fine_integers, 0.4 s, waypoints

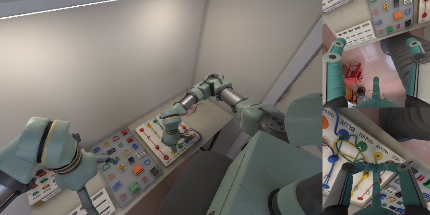R 354 -188 825, -7 -2 -100, 15 99 -3, 0, tips 0 -8 134, 6 4 134, -6 4 134. L 405 171 1071, 0 0 -100, 0 -100 0, 142, tips 0 82 147, 71 -41 147, -71 -41 147. Base. Camera 159 149 1537, 43 -54 -73, -78 -62 -1
35439,-18802,82461,-2358,-30614,454,0,0,-759,13430,644,449,13418,-643,448,13394,40466,17147,107050,-31410,0,29,14210,0,8201,14657,7109,-4105,14653,-7109,-4104,14653,0,0,0

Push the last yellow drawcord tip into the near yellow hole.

35447,-18745,82437,-2348,-30617,449,0,0,-220,13034,46,53,12930,-36,38,12957,40487,17166,107033,-31405,-1,51,14210,0,8201,14656,7109,-4105,14652,-7109,-4104,14653,3,-2,1
